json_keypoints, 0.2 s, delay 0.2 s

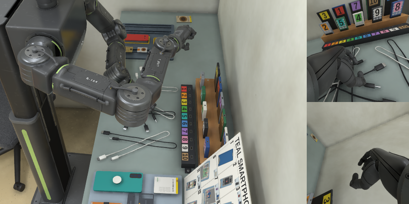R 512 148 302, 55 47 -69, 7 80 60, 14, tips 14 21 90, 14 58 91, 5 36 63, -9 33 55, -18 32 50. L 356 10 31, 15 -41 -90, -94 -33 0, 14, tips 14 -21 91, 14 -58 92, 5 -36 63, -8 -34 56, -18 -33 50. Base. Camera 492 -991 1109, -7 70 -71, 99 11 0
{"right": {"points": [445.8, 91.8, 385.0, 510.5, 135.0, 292.1, 512.8, 161.9, 312.4], "thumb": [13.9, 20.7, 90.2], "index": [14.4, 57.9, 91.4], "middle": [5.0, 36.2, 62.6], "ring": [-8.6, 33.4, 55.2], "little": [-18.4, 32.3, 49.8]}, "left": {"points": [338.8, 59.6, 138.8, 340.5, 4.5, 30.8, 372.3, 15.8, 30.9], "thumb": [13.8, -20.7, 90.8], "index": [14.1, -57.5, 91.8], "middle": [5.2, -36.4, 62.8], "ring": [-8.4, -34.3, 55.7], "little": [-17.6, -32.8, 49.9]}, "base": [0.0, 0.0, 0.000]}

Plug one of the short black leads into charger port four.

{"right": {"points": [450.4, 46.4, 307.9, 545.9, 72.4, 238.0, 545.9, 100.8, 256.7], "thumb": [13.9, 20.9, 89.9], "index": [14.0, 58.2, 91.4], "middle": [5.1, 36.0, 62.5], "ring": [-8.7, 33.5, 55.5], "little": [-18.2, 32.3, 49.7]}, "left": {"points": [336.1, 41.0, 134.7, 338.5, -15.4, 27.4, 370.3, -3.7, 27.4], "thumb": [13.8, -20.3, 91.0], "index": [13.5, -58.0, 91.9], "middle": [5.4, -36.5, 62.7], "ring": [-8.4, -33.3, 55.7], "little": [-17.4, -32.6, 49.7]}, "base": [-0.1, -0.2, 0.000]}
